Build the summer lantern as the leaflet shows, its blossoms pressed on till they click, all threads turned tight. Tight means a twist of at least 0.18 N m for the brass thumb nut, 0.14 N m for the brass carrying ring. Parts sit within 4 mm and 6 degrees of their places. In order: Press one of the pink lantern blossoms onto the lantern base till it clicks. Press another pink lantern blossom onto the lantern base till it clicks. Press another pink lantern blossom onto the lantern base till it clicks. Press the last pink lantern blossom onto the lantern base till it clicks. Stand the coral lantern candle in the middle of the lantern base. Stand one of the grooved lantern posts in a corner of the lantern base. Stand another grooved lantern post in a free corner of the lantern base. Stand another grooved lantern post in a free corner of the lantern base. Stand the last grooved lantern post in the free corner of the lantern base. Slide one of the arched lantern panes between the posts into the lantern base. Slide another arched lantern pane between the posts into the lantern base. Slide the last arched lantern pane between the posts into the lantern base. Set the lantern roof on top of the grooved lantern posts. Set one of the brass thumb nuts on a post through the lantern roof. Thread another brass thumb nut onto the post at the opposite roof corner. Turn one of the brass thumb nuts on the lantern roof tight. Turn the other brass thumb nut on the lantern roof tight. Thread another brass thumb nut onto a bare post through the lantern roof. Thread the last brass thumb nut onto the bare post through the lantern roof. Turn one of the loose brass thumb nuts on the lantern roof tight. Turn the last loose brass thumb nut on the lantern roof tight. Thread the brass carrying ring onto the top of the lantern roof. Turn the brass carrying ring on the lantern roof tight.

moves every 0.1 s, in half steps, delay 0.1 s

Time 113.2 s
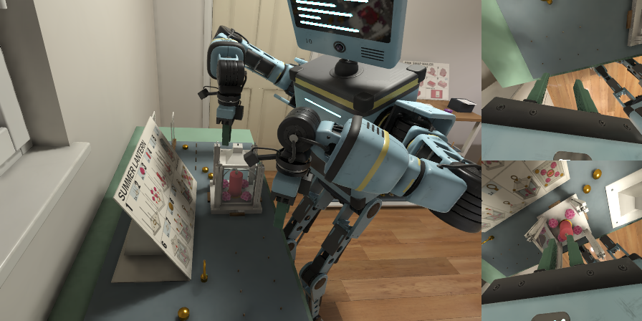C530 R496607456501600500520500598020e491544533 L532609372500600499537501593047e604569349

R443506577500536500500
R443506577500536500500e503506573
R443504575500538500500e506506568
R443504575500536500500e508510566
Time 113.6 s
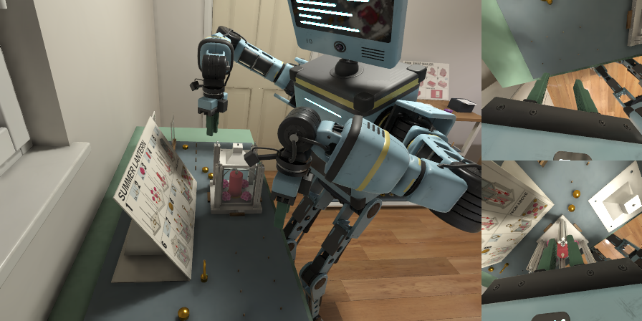C530 R484608473501600499546500589020e490546550 L532610372500600500537500593047e604570349

R443504575500536502500
R443506577502536502500
R443504575500536500500
R443506575500536500500
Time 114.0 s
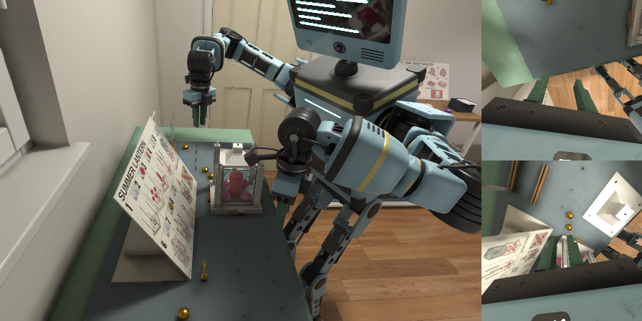C530 R470609492500600500571500570020e493551568 L532610372500600500537500593047e604570349

R443506577500536500500e515512548
R443504577502536500500
R443504575500536500500
R444508575500536500500
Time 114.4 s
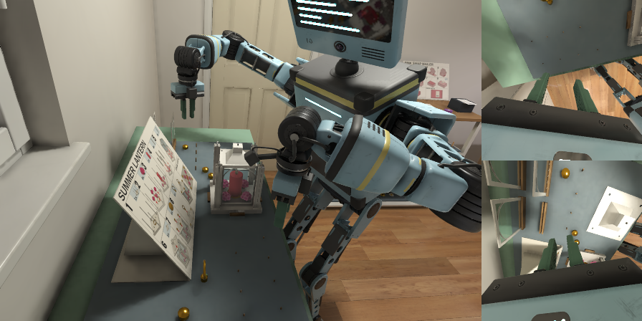C530 R459610507500600499586500550020e495553575 L532609372500600499537501593047e604569349

R443504575500538502500
R444506575502536502500e510510523
R446510573502534500500e507508515
R457516556500526500500e504510511
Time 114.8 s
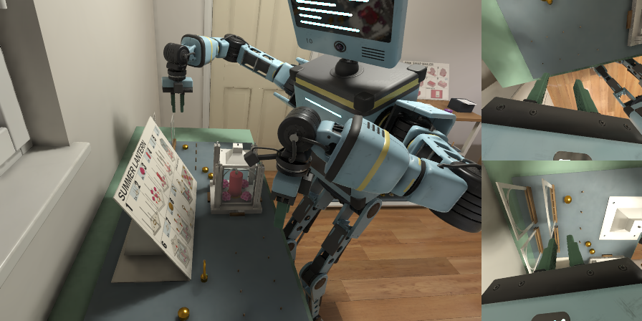C530 R446612524500600500597500524020e497557582 L532610372500600499537500593047e604569349

R475528531500516502500
R490528512
R497514505500502500500
R500502500
